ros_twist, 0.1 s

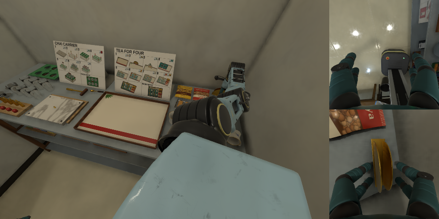R -41 -840 845, -3 -31 -95, -9 -95 31, 50, tips 19 -33 131, 19 33 131, -19 33 131, -19 -33 131. L 454 175 898, 0 0 -100, 0 -100 0, 112, tips 19 66 131, 19 -66 131, -19 -66 131, -19 66 131. Base. Head -67 49. Camera 83 -74 1401, 26 -60 -75, -92 -40 0

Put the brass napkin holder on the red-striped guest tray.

right_twist: {linear: {x: 0.000, y: 0.000, z: 0.000}, angular: {x: 0.00, y: 0.00, z: 0.00}}
right_gripper: {position: 0.050}
right_thumb: {thumb_x: 0.000, thumb_y: 0.000, thumb_z: 0.000}
right_index: {index_x: 0.000, index_y: 0.000, index_z: 0.000}
right_middle: {middle_x: 0.000, middle_y: 0.000, middle_z: 0.000}
right_ring: {ring_x: 0.000, ring_y: 0.000, ring_z: 0.000}
left_twist: {linear: {x: 0.000, y: 0.000, z: 0.000}, angular: {x: 0.00, y: 0.00, z: 0.00}}
left_gripper: {position: 0.112}
left_thumb: {thumb_x: 0.000, thumb_y: 0.000, thumb_z: 0.000}
left_index: {index_x: 0.000, index_y: 0.000, index_z: 0.000}
left_middle: {middle_x: 0.000, middle_y: 0.000, middle_z: 0.000}
left_ring: {ring_x: 0.000, ring_y: 0.000, ring_z: 0.000}
cmd_vel: {linear: {x: 0.000, y: 0.000}, angular: {z: 0.00}}
head: {pan: 0.00, tilt: 0.00}
